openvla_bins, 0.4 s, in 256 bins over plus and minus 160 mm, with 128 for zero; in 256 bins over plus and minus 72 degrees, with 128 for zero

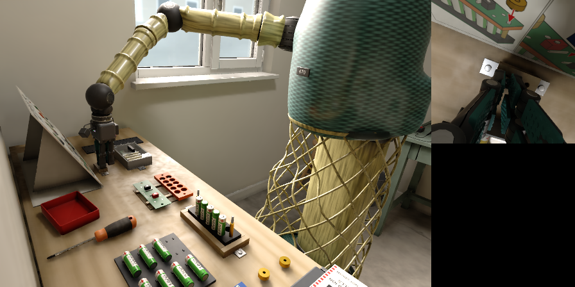R -393 60 970, -8 92 38, -69 -32 65, 8. Base. Camera 484, 6 -92 -38

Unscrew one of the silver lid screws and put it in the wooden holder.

128 131 129 128 128 128 1 128 128 128
